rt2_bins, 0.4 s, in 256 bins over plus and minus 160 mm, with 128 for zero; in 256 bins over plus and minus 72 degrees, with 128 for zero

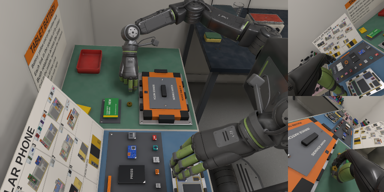R 556 -170 20, 0 0 -100, 1 100 0, 13, tips 15 32 124, 23 59 126, 6 61 125, -10 43 56, -22 42 51. L 410 296 247, 0 0 -100, -100 0 0, 96, tips 15 12 123, 21 -106 124, 4 -106 125, -13 -107 122, -28 -104 102. Base. Camera 577 536 710, -7 -68 -73, -100 3 7

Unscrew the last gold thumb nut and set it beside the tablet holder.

0 128 128 120 128 128 128 255 128 123 130 129 130 129 128 130 129 128 128 128 128 128 128 128 128 128 128 128 128 0 128 128 128 128 128 128 128 128 128 128 128 128 128 128 128 128 128 128
